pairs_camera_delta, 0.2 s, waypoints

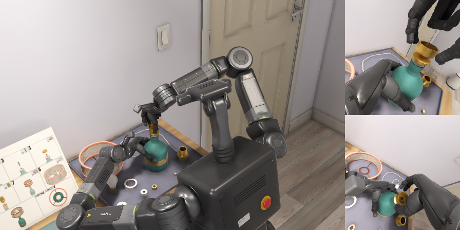R -84 46 1567, 3 81 58, -49 -50 72, 47, tips 15 16 124, 24 78 125, 6 78 125, -10 40 66, -21 39 60. L -78 147 1647, 82 36 44, 18 57 -80, 96, tips 14 18 120, 21 -108 123, 3 -110 124, -13 -110 120, -27 -103 103. Base. Camera 1910, -3 -81 -58

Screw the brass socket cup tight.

R: position x=+0 y=+0 z=+0 grip=-1 thumb thumb_x=+0 thumb_y=+0 thumb_z=+0 index index_x=+0 index_y=+0 index_z=-1 middle middle_x=+0 middle_y=+0 middle_z=+0 ring ring_x=+0 ring_y=+0 ring_z=+0 little little_x=+0 little_y=+0 little_z=+0 | L: position x=+0 y=+0 z=+0 thumb thumb_x=+0 thumb_y=-1 thumb_z=+0 index index_x=+1 index_y=-2 index_z=-2 middle middle_x=+1 middle_y=-1 middle_z=-1 ring ring_x=+0 ring_y=-1 ring_z=+0 little little_x=-1 little_y=-6 little_z=-4
